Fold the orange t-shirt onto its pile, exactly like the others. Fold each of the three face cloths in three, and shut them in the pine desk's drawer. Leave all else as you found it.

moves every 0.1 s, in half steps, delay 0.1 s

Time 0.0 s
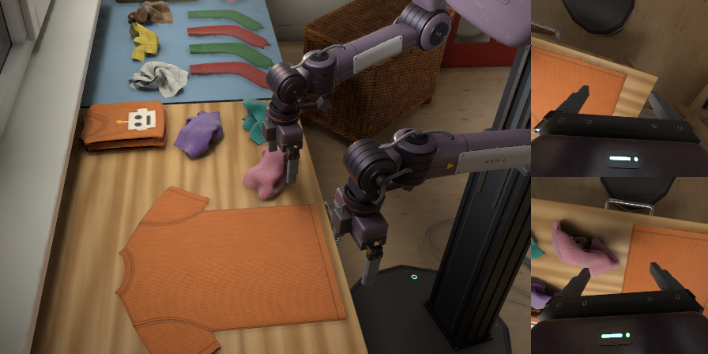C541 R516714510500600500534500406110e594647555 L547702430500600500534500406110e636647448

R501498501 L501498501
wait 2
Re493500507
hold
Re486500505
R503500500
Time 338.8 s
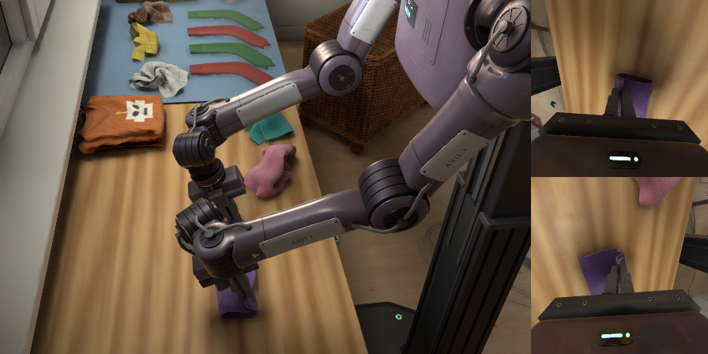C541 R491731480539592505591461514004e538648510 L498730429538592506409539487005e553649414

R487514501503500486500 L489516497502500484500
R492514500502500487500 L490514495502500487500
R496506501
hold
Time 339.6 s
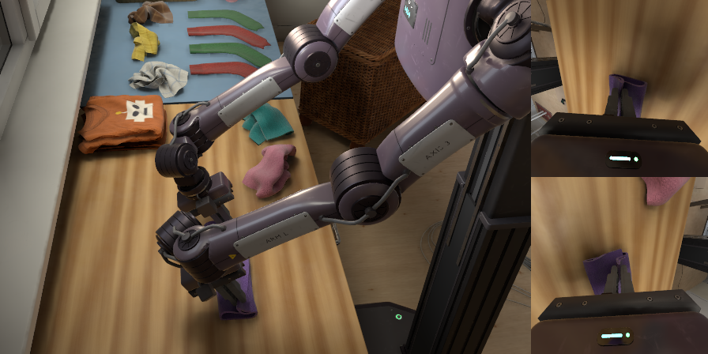C541 R488734480546588507588453513004e528642509 L496733428546588507412547487005e543642412

R504492499498500507518 L501494501498500507517
R507490499498500507500 L506492500500500508500
R508490500498500510527 L506492500498500510521
R508490500498500513500 L506492500497500514500
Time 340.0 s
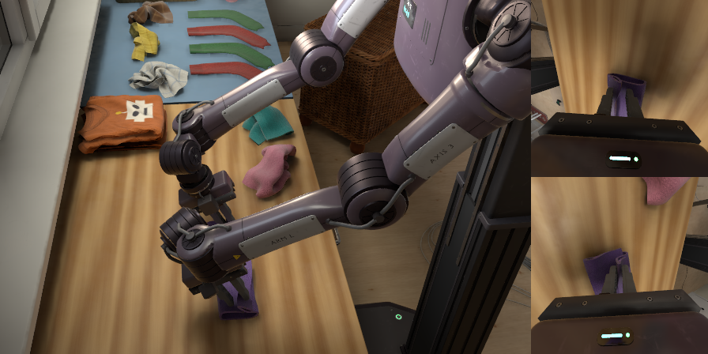C541 R488732479542591506590458513016e532645510 L496732428541591506410542487029e547645412

R507492502498500518517 L506492500498500518509
R504492502498500521500 L506492500497500520500
R506492503497500520510 L506494500497500520509
R504494502497500520500 L506494500498500521500
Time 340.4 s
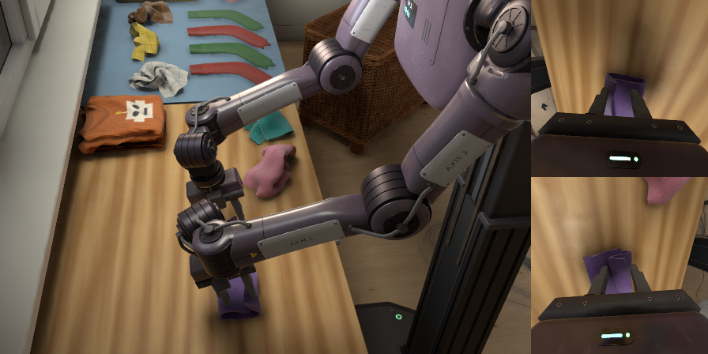C541 R489731480528596505595471514047e542650512 L496731429528596504405529486048e556650412

R506496500496500523509 L506494500498500521510
R506496500496502523500 L506496500496500523500
R506496500495500521510 L506498500496500523510
R503498500496500523500 L504498499496500523500
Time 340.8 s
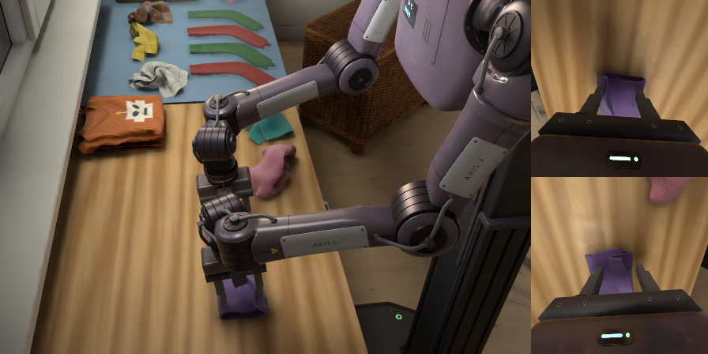C541 R490730480512599502598488514066e551655519 L497730429512599501402512485067e567655408

R503498500498500521500 L503498500498502521500
R503498500498500513500
L501498501500500503500
hold
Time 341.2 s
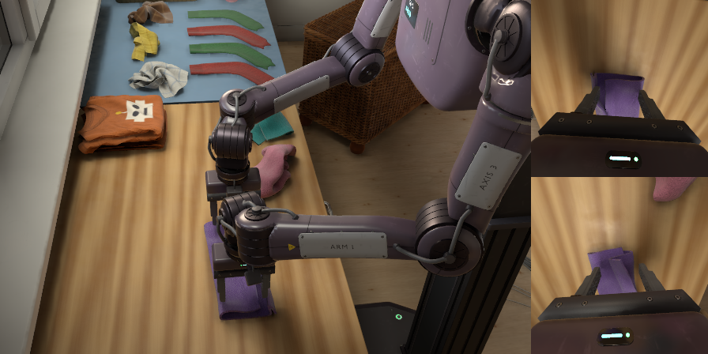C541 R490730480500600500599500514069e555655529 L498730429500600500401500486070e574655400

hold
hold
hold
R507488499498500504490
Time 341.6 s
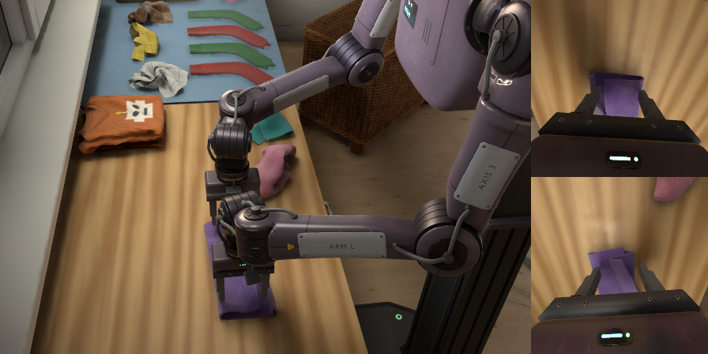C541 R490730480500600500599500514069e555655530 L497730429500600500401500486070e574655400

R511480498498500507481 L503500500
R514480500498498510500
R516486502498498510468
R521494502
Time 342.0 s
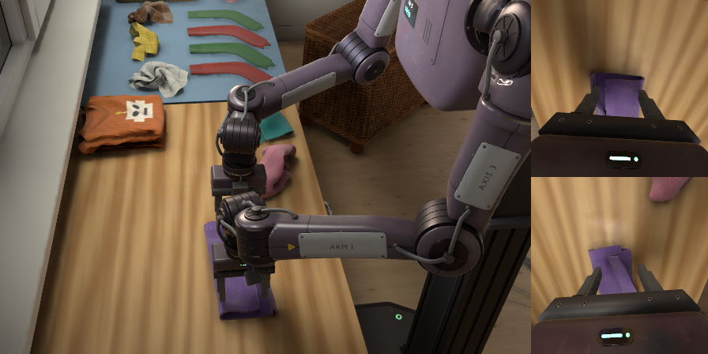C541 R492726480494600499599506515058e558656532 L498730429500600500401500486070e574655400

R525498501500500500473
R528500501
R528502501500500500488
R527504502
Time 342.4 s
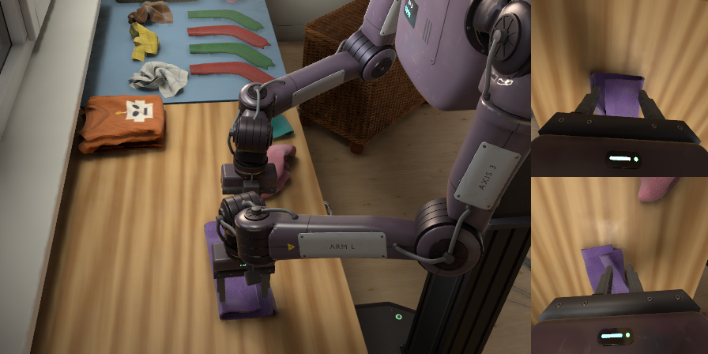C541 R498726480494600499599506515017e562656536 L498730429500600500401500486070e574655400

R521504502
R516514502
R510524502
R506526503
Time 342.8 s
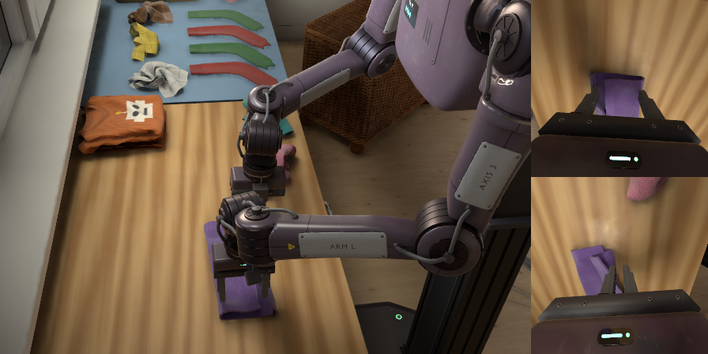C541 R502729480494600499599507515012e564656539 L498730429500600500401500486070e574655400

R504526502
R499516499
R490506498
R482502495
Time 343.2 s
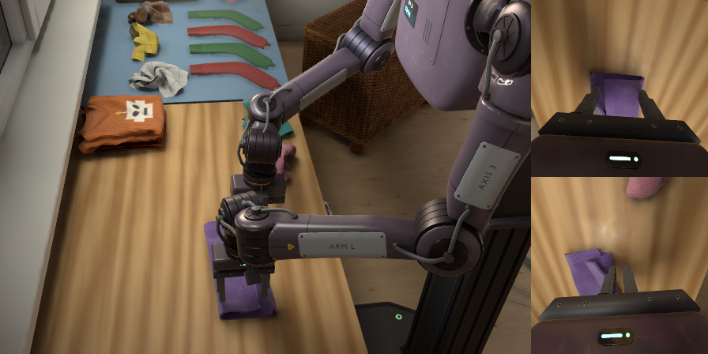C541 R501733480494600499599506515012e561655541 L498730429500600500401500486070e574655400

R475502496
R465500495
R462500495
R475500496
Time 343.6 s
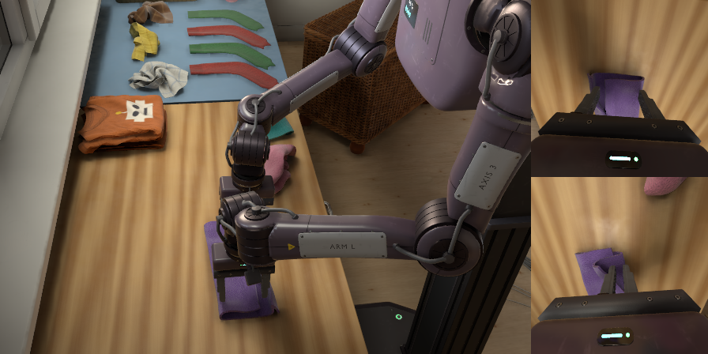C541 R495734479494600499599506514012e558655538 L498730429500600500401500486070e574655400

hold
hold
hold
hold
